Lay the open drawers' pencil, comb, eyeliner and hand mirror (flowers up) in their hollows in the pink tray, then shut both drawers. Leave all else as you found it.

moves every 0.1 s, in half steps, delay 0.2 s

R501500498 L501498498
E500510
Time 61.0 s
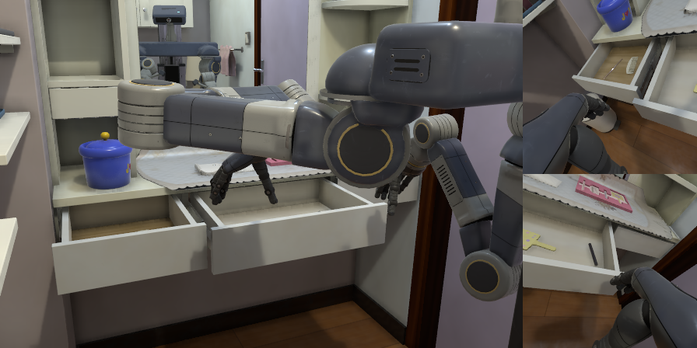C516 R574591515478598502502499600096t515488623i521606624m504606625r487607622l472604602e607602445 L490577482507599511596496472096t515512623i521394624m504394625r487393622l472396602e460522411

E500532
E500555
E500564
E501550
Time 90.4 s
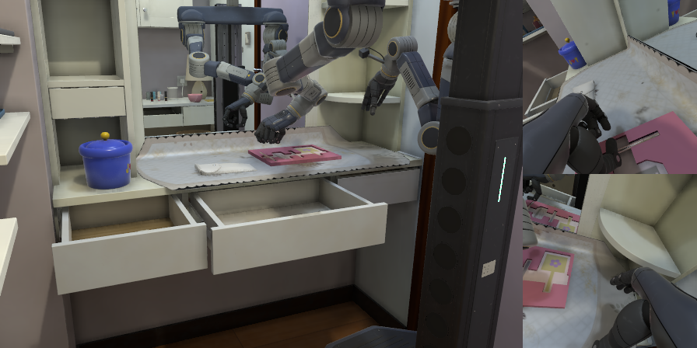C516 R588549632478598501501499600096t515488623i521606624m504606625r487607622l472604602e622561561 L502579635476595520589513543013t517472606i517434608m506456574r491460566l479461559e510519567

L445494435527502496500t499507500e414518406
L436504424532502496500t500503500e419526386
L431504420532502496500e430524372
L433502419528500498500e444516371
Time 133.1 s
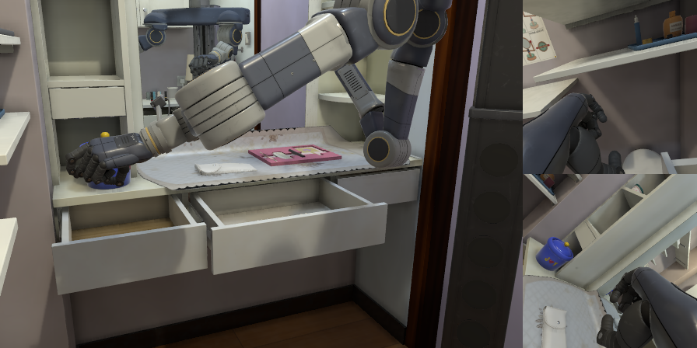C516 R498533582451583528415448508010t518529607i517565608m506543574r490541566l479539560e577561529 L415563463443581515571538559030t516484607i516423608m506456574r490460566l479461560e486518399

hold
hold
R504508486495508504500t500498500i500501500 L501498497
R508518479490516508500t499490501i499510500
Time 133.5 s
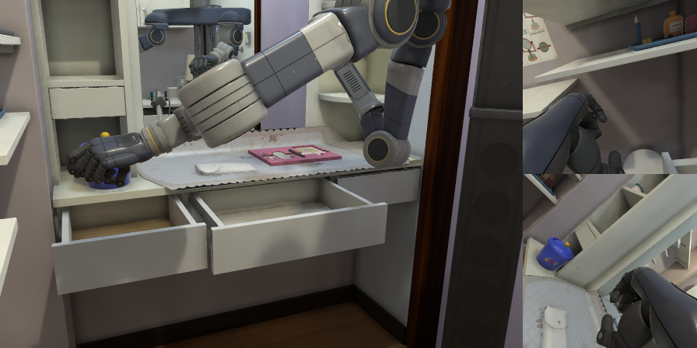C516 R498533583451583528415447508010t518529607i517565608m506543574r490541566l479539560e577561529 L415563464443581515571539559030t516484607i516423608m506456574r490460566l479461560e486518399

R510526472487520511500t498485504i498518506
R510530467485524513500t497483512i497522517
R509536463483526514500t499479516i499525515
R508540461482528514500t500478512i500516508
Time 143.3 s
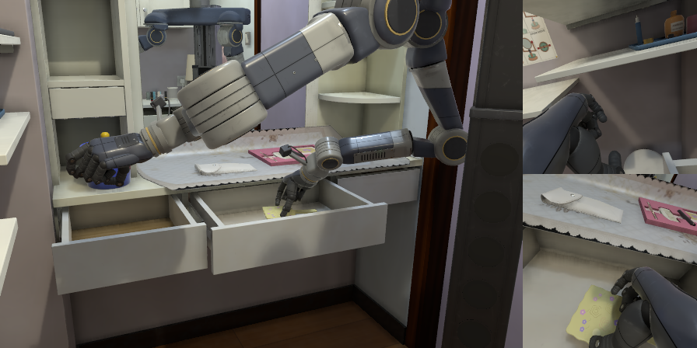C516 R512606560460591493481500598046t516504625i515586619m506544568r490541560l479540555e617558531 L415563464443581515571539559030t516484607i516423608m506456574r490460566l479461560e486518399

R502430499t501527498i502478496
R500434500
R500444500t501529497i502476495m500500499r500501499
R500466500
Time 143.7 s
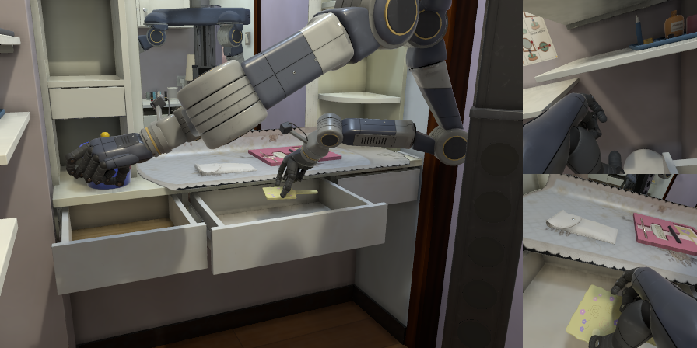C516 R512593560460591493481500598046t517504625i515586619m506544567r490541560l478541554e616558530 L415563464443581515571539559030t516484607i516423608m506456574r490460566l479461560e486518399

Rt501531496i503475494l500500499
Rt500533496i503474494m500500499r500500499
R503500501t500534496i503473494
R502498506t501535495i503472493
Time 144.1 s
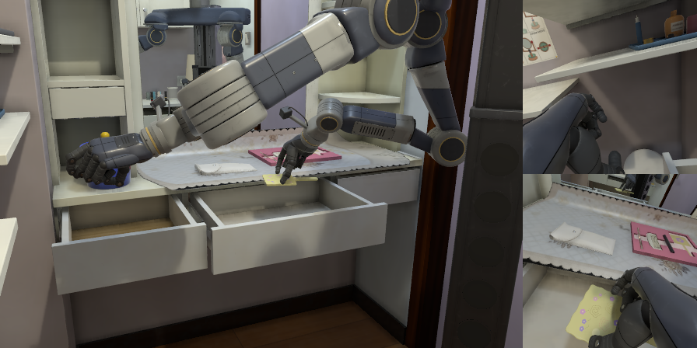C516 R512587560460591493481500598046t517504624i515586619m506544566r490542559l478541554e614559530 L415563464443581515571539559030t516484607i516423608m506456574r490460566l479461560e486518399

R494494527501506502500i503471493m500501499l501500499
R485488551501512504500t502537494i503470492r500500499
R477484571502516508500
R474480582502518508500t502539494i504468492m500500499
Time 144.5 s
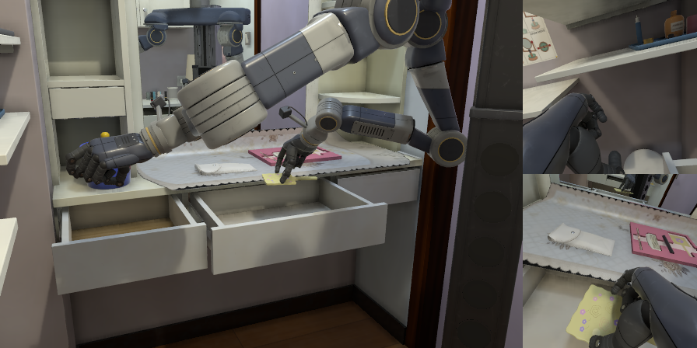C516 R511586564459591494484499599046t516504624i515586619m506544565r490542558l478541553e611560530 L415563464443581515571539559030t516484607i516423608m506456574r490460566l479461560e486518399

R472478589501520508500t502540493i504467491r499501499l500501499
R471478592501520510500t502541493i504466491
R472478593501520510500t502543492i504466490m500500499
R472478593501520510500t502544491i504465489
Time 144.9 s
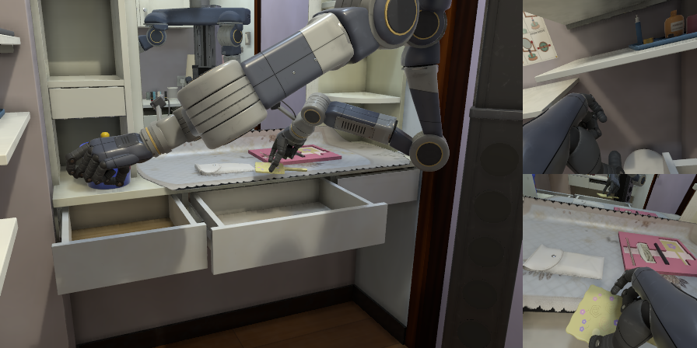C516 R504582583454589501498498600046t517504624i515586619m506545564r490542557l479541552e597562529 L415563464443581515571539559030t516484607i516423608m506456574r490460566l479461560e486518399

R474478595502520512500
R476480594501522510500t502545491i505464489r500500499
R481480595501524508500
R486480597501524508500
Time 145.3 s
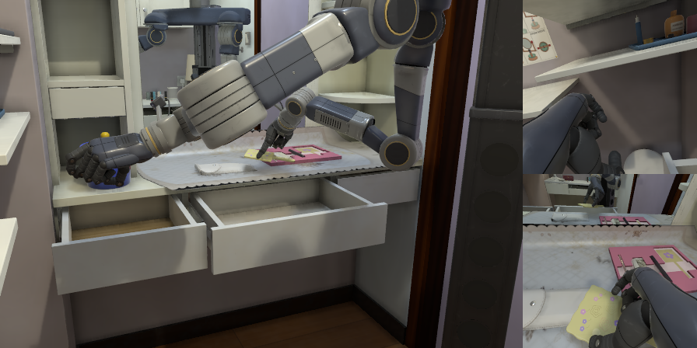C516 R497577604448585509514498599046t517504625i513586619m506545563r490543557l478542551e580562532 L415563464443581515571539559030t516484607i516423608m506456574r490460566l479461560e486518399

R492480597502526508500
R498482597502528506500
R507484597501530504500e432468535
R517484597501532502500
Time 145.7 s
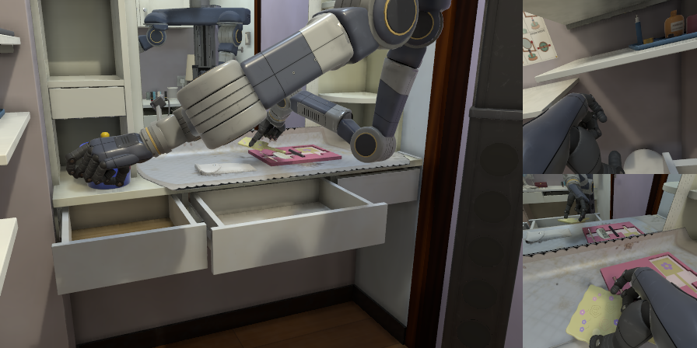C516 R494573629446582520535500594046t516504625i516586619m506545563r490543556l478542551e565557540 L415563464443581515571539559030t516484607i516423608m506456574r490460566l479461560e486518399

R529488594500534500500
R542492589500536500500
R553494579497536499500
R565498569497536497500t504544491m500500499
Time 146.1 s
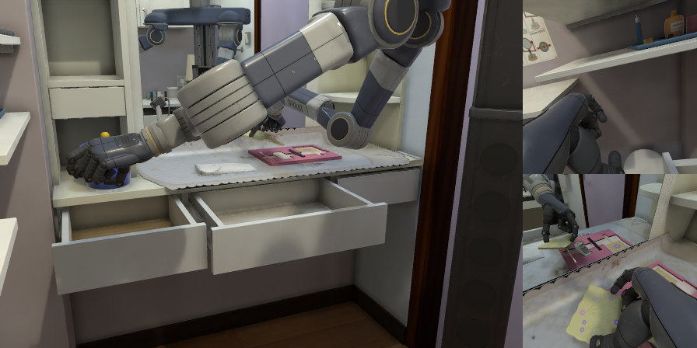C516 R498571648451581531554500584046t515504625i516586619m506545563r490543556l478542551e553550549 L415563464443581515571539559030t516484607i516423608m506456574r490460566l479461560e486518399

R578502557495536497500
R587506547495534497500
R590508536494530496500
R588510526492528496500
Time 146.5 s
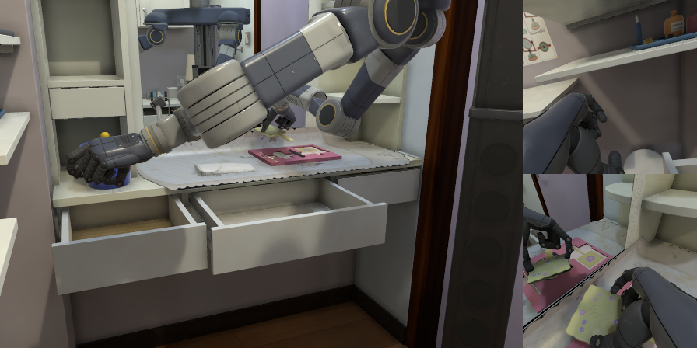C516 R513571663462583540575502566046t516504625i516586619m506545563r490543556l478542551e550545557 L415563464443581515571539559030t516484607i516423608m506456574r490460566l479461560e486518399

R579510522494524496500
R570510521494522496500
R557518521497518497500t504544491
R543526522497514499500
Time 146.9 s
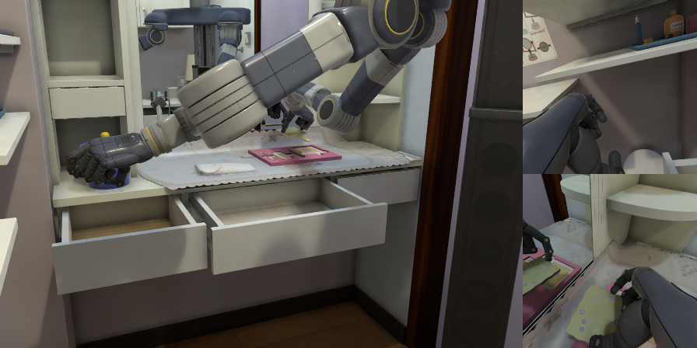C516 R534574670474587543588502548046t516504625i516586619m506545563r490543556l478542551e552543563 L415563464443581515571539559030t516484607i516423608m506456574r490460566l479461560e486518399

R519530519497508499500
R501528516
R496518508
R500504500
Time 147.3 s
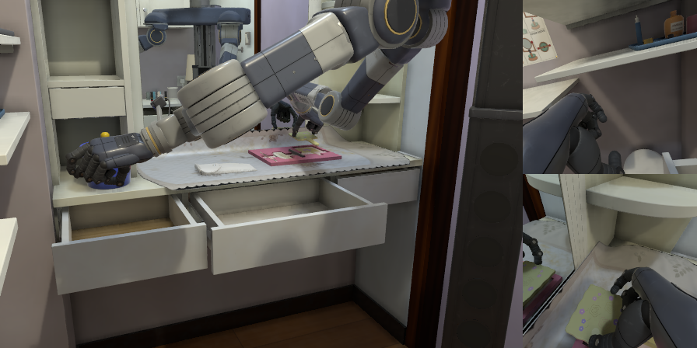C516 R539581675478588543591502542046t518504625i516586619m506545563r490543556l478542551e553541567 L415563464443581515571539559030t516484607i516423608m506456574r490460566l479461560e486518399

hold
hold
hold
hold
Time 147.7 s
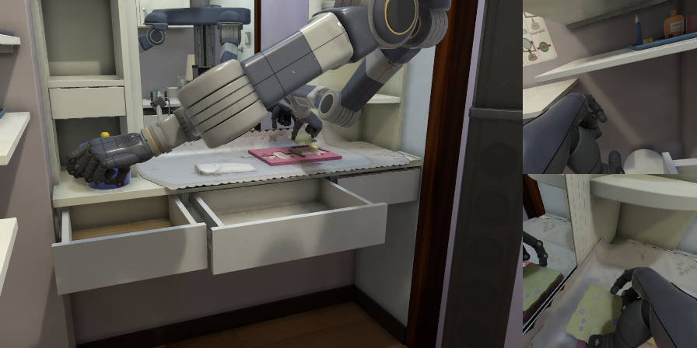C516 R538581675478588543591502542046t518504625i516586619m506545563r490543556l478542551e553541567 L415563464443581515571539559030t516484607i516423608m506456574r490460566l479461560e486518399

R502502499
R504504499
R506506498501502502500
R506508498
R504510499498502501500
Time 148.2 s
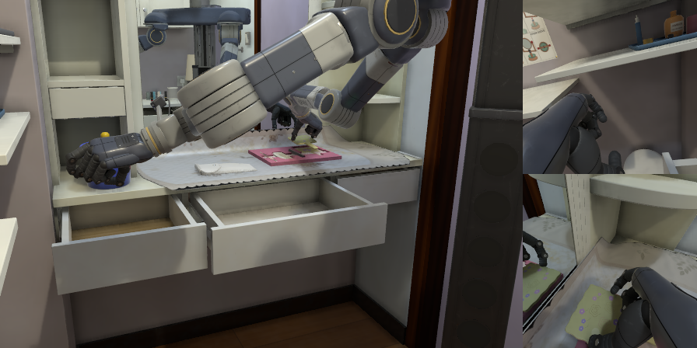C516 R539582675478587543591502542046t518504625i516586619m506545563r490543556l478542551e553541567 L415563464443581515571539559030t516484607i516423608m506456574r490460566l479461560e486518399

R504508499
R504506499
R503508497
R501508497501500502500
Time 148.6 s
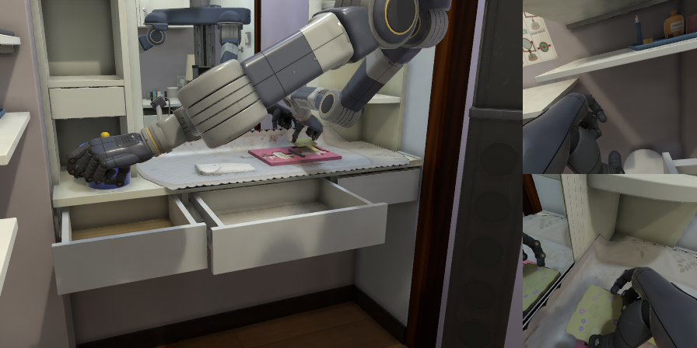C516 R539584675478588543591503541046t518504625i516586619m506545563r490543556l478542551e553541568 L415563464443581515571539559030t516484607i516423608m506456574r490460566l479461560e486518399

R501506497
R504504494
R506502492
R505500490
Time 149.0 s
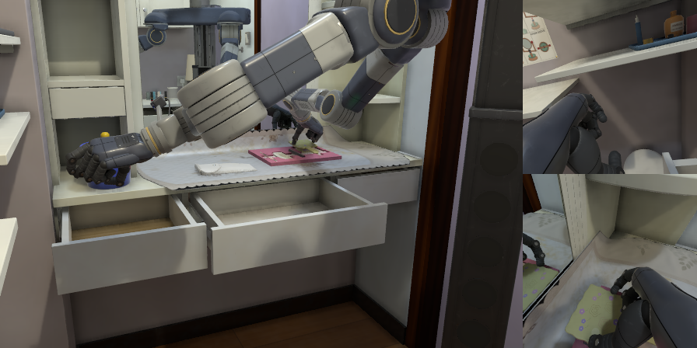C516 R540586675478588543591503541046t518504625i516586619m506545563r490543556l478542551e554542567 L415563464443581515571539559030t516484607i516423608m506456574r490460566l479461560e486518399

R503498491
R505496490
R505498490
R505500490
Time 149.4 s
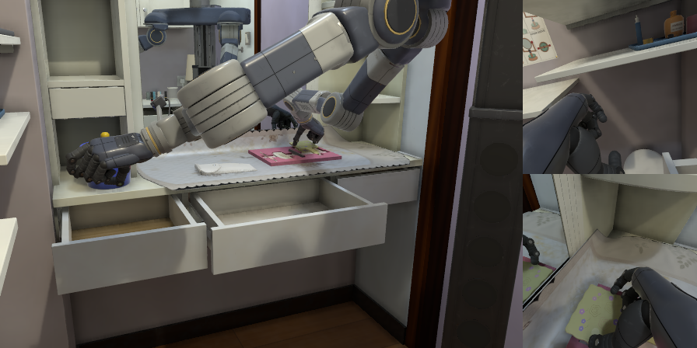C516 R540586673477587543591503541046t518504625i516586619m506545563r490543556l478542551e554543565 L415563464443581515571539559030t516484607i516423608m506456574r490460566l479461560e486518399

R505500490
R505498490
R505498490
R505498490
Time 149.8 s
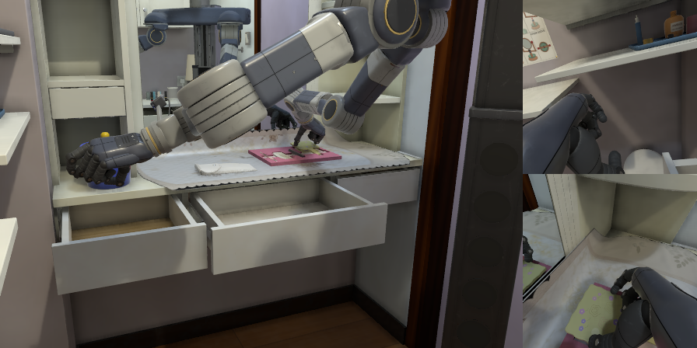C516 R541586671478587543591503541046t518504625i516586619m506545563r490543556l478542551e555545563 L415563464443581515571539559030t516484607i516423608m506456574r490460566l479461560e486518399

R505498490
R505498490
R505498490
R504500492497500499500
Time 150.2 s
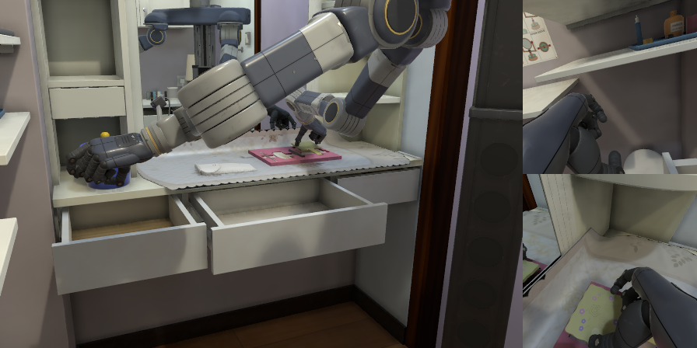C516 R542586669478587543591503541046t518504625i516586619m506545563r490543556l478542551e556546561 L415563464443581515571539559030t516484607i516423608m506456574r490460566l479461560e486518399

R503504497495500497500
R502506499493500498500
R500506500493500498500t504543491i503463490
R501504502493500498500
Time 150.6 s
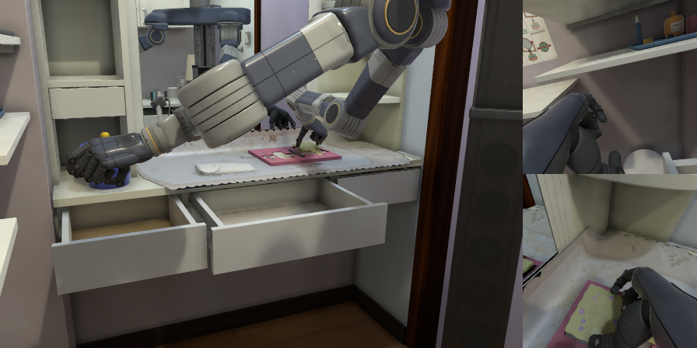C516 R542587668479589540591503541046t517504625i516586619m506545563r490543556l478542551e555546562 L415563464443581515571539559030t516484607i516423608m506456574r490460566l479461560e486518399

R501504502493500498500
R502504499495502497500
R501506497
R502498499500500500500
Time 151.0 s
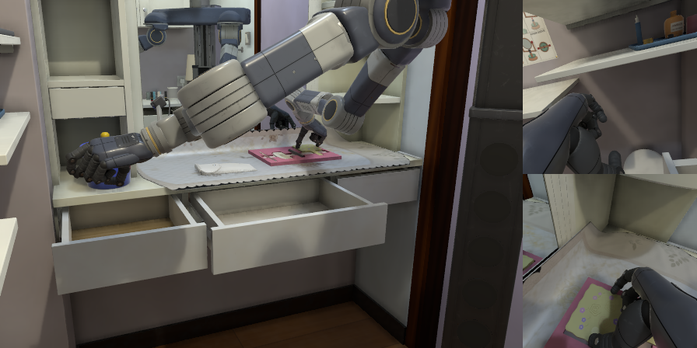C516 R542588668480591536591504541045t519505625i516587620m506545563r490543556l478542551e554544564 L415563464443581515571539559030t516484607i516423608m506456574r490460566l479461560e486518399

hold
hold
hold
Rt500542491i504461489
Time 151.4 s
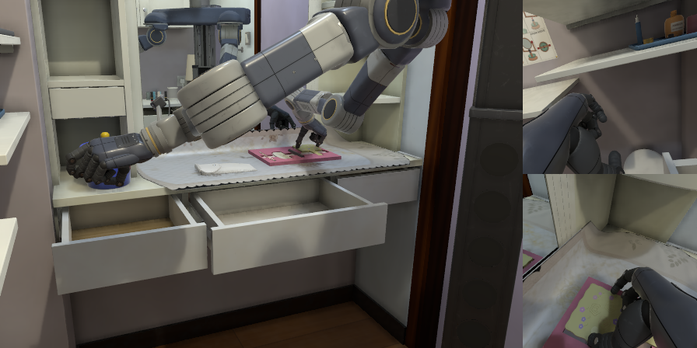C516 R542588668480591536591504541045t519506625i515587620m506545563r490543556l478542551e554544564 L415563464443581515571539559030t516484607i516423608m506456574r490460566l479461560e486518399

hold
Rt501526497i502475496
Rt501504500i502496500
R501496497t503499501i501502502
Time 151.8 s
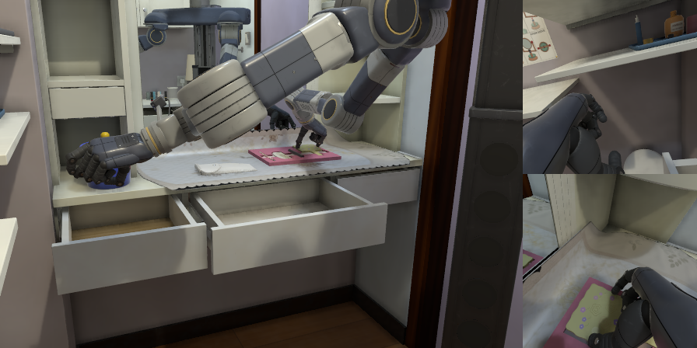C516 R542588668480591536591503541045t519505625i514586620m506545563r490543556l478542551e554544564 L415563464443581515571539559030t516484607i516423608m506456574r490460566l479461560e486518399

R502494499t502497501i501503505
R502494499t501496500i501504505
R502492499t497497500i500505503m500500502r500499501l500499501
R501490496499500498500
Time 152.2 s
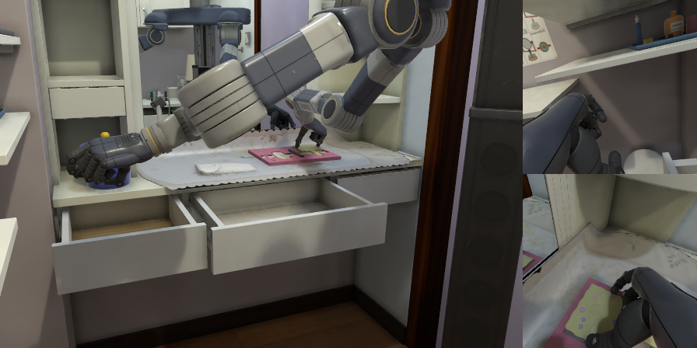C516 R542587668480591536591504541050t521503625i515590624m506545563r490543556l478542551e554544564 L415563464443581515571539559030t516484607i516423608m506456574r490460566l479461560e486518399

R501488489501500496500t497499500m500499505r500499502l500499502
R501488483503500495500t498499499m500499507r500497503l501498503
R503492482t498499499m500499507r500499506l501499505
R503496484t498499499m500500505
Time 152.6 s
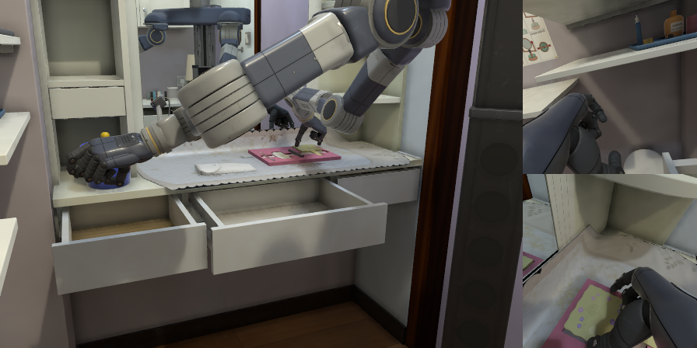C516 R542585666483591537591501541053t517501625i515594625m506544568r490540559l478540553e554545562 L415563464443581515571539559030t516484607i516423608m506456574r490460566l479461560e486518399

R503498491m500500503r500500503l500500502
Rm500500502r500500502l500500502
Rr500500502
hold
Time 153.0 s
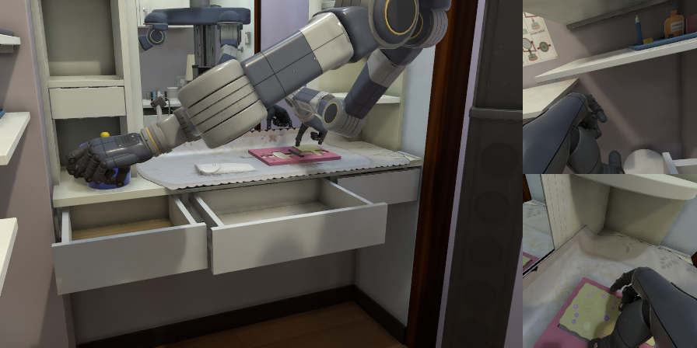C516 R543585664483591537591501541054t516500624i515594625m506543574r490540564l478539558e555546561 L415563464443581515571539559030t516484607i516423608m506456574r490460566l479461560e486518399

R502500499t500504499i500494497r500500502l501500501
R502504499t499506496i500490490r500500501
R502508499501500497500t499507494i500494493
R502510499t500505493i500497493
R502506499t500504493
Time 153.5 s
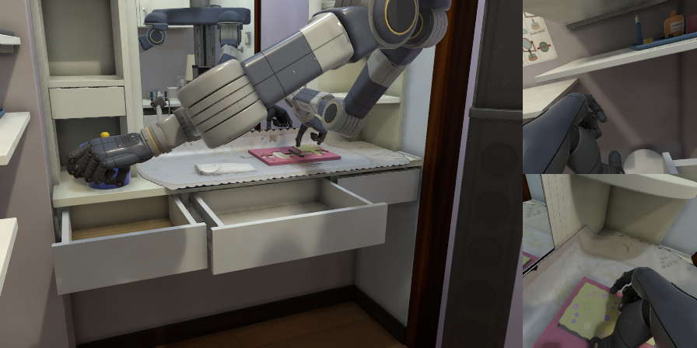C516 R543586664483591537591500541044t515505622i515584619m506543574r490540566l479539559e555546561 L415563464443581515571539559030t516484607i516423608m506456574r490460566l479461560e486518399

R502504499t500504499i500496499
R502504499t498501499i500500499
R502504499t500500499i500501500
R502504499
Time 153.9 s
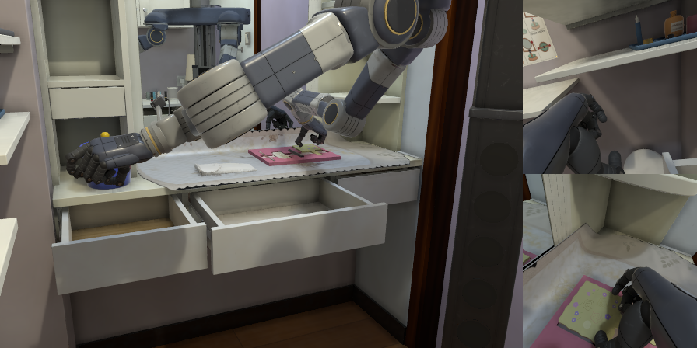C516 R543587664484591537591499541037t515511616i515582615m506543574r490540566l479539559e555546561 L415563464443581515571539559030t516484607i516423608m506456574r490460566l479461560e486518399

R502506499
R502506499
R501506497
R501504497
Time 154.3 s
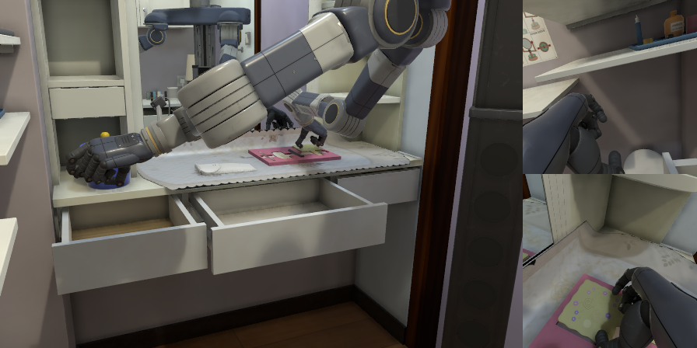C516 R543589664484591537591499541038t515511614i515583615m506543574r490540566l479539559e555546561 L415563464443581515571539559030t516484607i516423608m506456574r490460566l479461560e486518399

R502506499
R502508499
R502510499
R502512499
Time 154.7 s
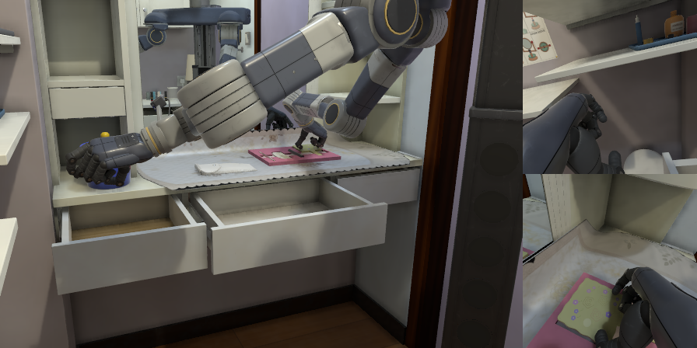C516 R543589664484591537591499541038t516511614i515583615m506543574r490540566l479539559e555547561 L415563463443581515571539559030t516484607i516423608m506456574r490460566l479461560e486518399

R502514499t499499500
R502516499
R503500501500500500500t498499501
R502500499
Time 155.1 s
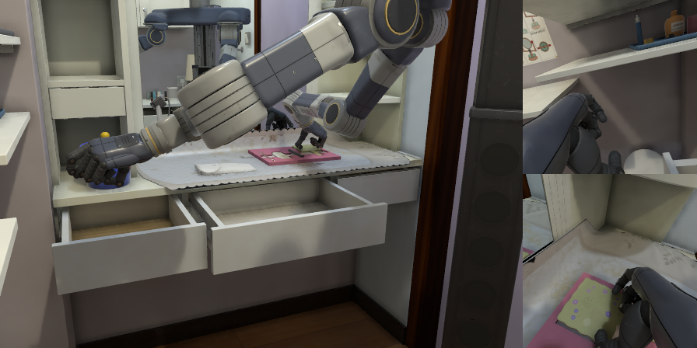C516 R542590664483591538591500541038t516511613i515584615m506543574r490540566l479539559e555546561 L415563463443581515571539559030t516484607i516423608m506456574r490460566l479461560e486518399

R502502499
Rt498500500
hold
hold
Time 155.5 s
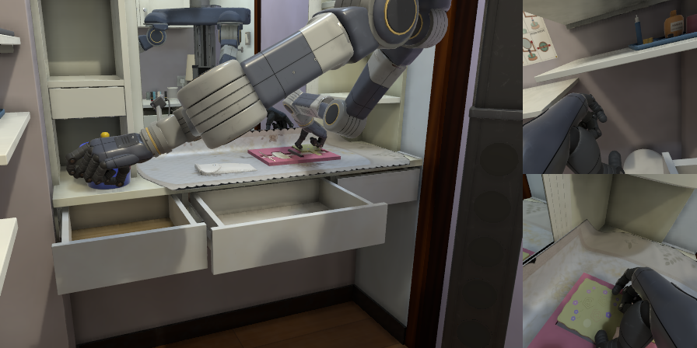C516 R542589665483591538591500541038t515510614i515583615m506543574r490540566l479539559e556547561 L415563464443581515571539559030t516484607i516423608m506456574r490460566l479461560e486518399

R503502497
R503502495497500499500
R504502494
R504502494
R504502492
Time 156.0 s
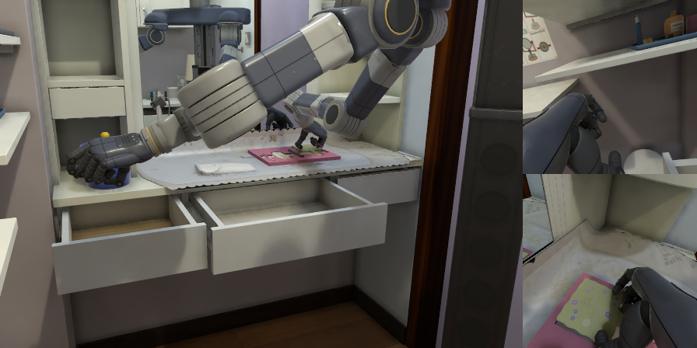C516 R542589664483591537591500541038t515510614i515583615m506543574r490540566l479539559e556547560 L415563464443581515571539559030t516484607i516423608m506456574r490460566l479461560e486518399

Rt498500501
hold
R501502497i499499500
hold
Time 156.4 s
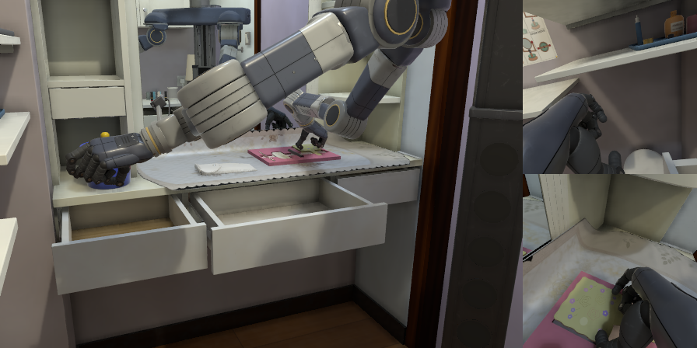C516 R543589663484591537591500541038t515510614i515583615m506543574r490540566l479539559e556547560 L415563464443581515571539559030t516484607i516423608m506456574r490460566l479461560e486518399

Rt498499500
hold
R502502499
R501494504502500499500
R497488509i501501500
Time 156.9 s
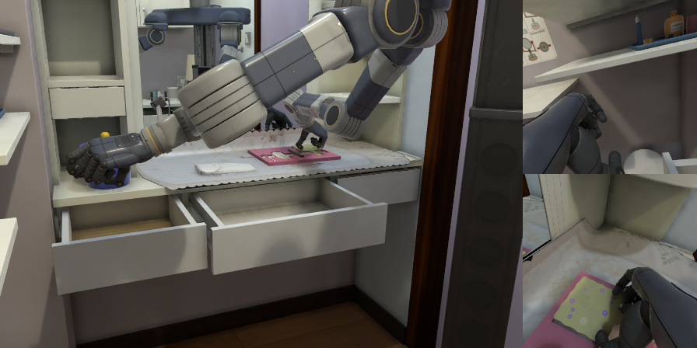C516 R543589663484591537591500541037t515511614i514583615m506543574r490540566l479539559e556547560 L415563464443581515571539559030t516484607i516423608m506456574r490460566l479461560e486518399

R492488521505502503500t500499500
R490490533510502505500t501500500
R487494538512502504500
R484496541513502506500t501501500
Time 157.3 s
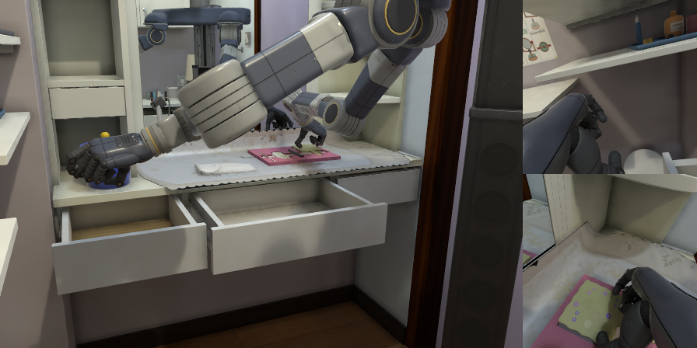C516 R541587668483590541592500540039t514510614i515583615m506543574r490540566l479539559e555545563 L415563464443581515571539559030t516484607i516423608m506456574r490460566l479461560e486518399

R486498540513504506500
R487498538510504505500
R488498533510502505500
R490498528510502505500
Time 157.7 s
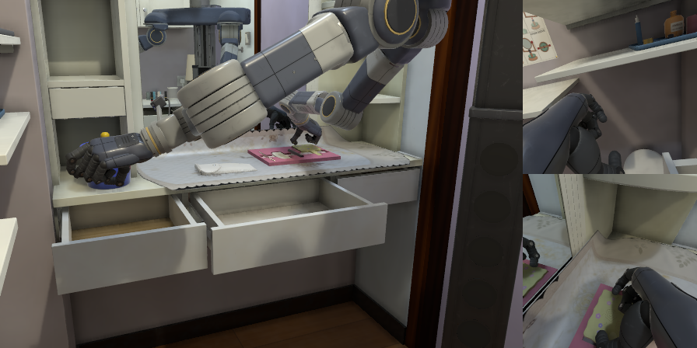C516 R537587677480585549593500538038t515510614i515583615m506543574r490540566l479539559e554540570 L415563464443581515571539559030t516484607i516423608m506456574r490460566l479461560e486518399

R492502520
R496508514503500501500
R498512507
R502512499
